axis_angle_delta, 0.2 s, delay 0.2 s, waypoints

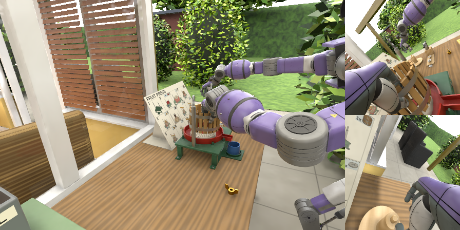R 622 -601 130, 0 0 -100, 71 -70 0, 31, tips 16 15 108, 16 79 109, 6 43 75, -10 40 66. L 571 -99 184, 10 -30 -95, -25 91 -32, 2, tips 15 -40 124, 20 -58 125, 2 -56 126, -12 -60 121. Base. Camera 533 717 529, 23 -90 -37, -97 -24 -4

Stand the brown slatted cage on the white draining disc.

right position: 0.0 0.0 0.0; gripper: 9.6; thumb: 0.1 -2.6 1.5; index: 0.7 2.4 1.6; middle: 0.0 6.1 5.0; ring: 0.0 0.0 0.0
left position: 0.0 0.0 0.1; rotation: -0.89 -0.45 0.00 0.4; gripper: 0.0; thumb: -0.1 -4.0 -2.4; index: -0.1 2.6 -1.3; middle: 0.3 1.7 -1.0; ring: 0.1 0.4 -0.2
base: 0.0 0.0 0.0
